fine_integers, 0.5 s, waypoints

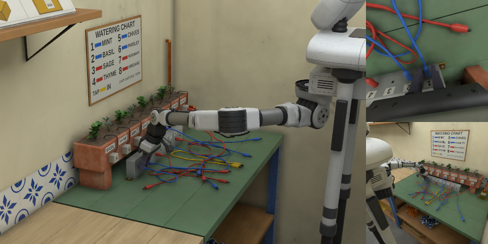R 846 171 50, 34 1 -94, -2 100 1, 21. Base. Camera -127 1947 928, 39 -86 -33, -91 -41 1
84637,17113,5050,-203,27951,167,2057,0,0,0

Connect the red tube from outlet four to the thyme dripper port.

80439,20274,8421,-6681,27209,1313,2057,3,0,1
